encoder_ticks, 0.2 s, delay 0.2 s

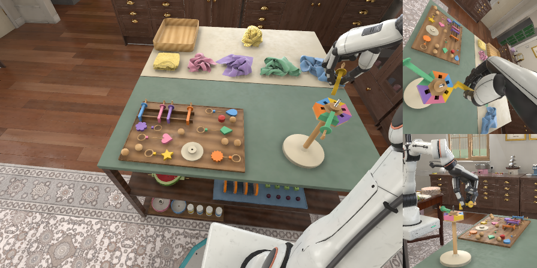R joints 23 23 70 4 97 -132, 664 -134 1105, 17 -14 -98, 31 95 -8, 6, tips 21 52 176, 34 78 177, 8 79 177, -15 61 80, -31 59 73. Torso joints 449. Base. Camera 15 174 1513, 60 15 -79, 25 -97 0
2313,2305,2846,2098,3152,542,6,21,52,176,34,78,177,8,79,177,-15,61,80,-31,59,73,449,0,0,2048

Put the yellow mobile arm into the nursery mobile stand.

2316,2304,2849,2094,3151,542,0,26,87,161,30,60,170,7,63,170,-15,62,79,-30,59,73,449,0,0,2048
